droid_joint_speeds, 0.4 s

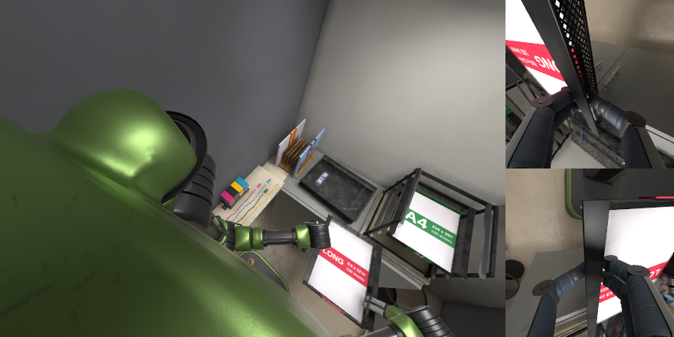R joints 29 -15 116 -12 -88 -129, 333 -331 113, -3 40 -92, -17 90 40, 0, tips 0 -7 144, 12 8 142, -12 7 145. L joints -45 -4 102 -21 -94 -36, 415 -69 106, 36 -46 -81, 1 87 -49, 2, tips 0 6 144, 12 -11 145, -12 -15 147. Torso joints 750. Base. Camera 83 48 943, 39 38 -84, 70 -72 0

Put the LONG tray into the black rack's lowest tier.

[0.60, 0.36, -0.49, 0.22, 0.30, -0.42, 1.00, 0.000, 0.000, 0.000, 0.000, 0.000, 0.000, 0.000, 0.000, 0.000, -0.31, 0.55, -0.81, -0.11, 0.25, 0.28, 1.00, 0.000, -0.008, -0.005, 0.000, 0.006, -0.003, 0.000, 0.005, -0.005, 0.000, 0.000, 0.000, 0.000]
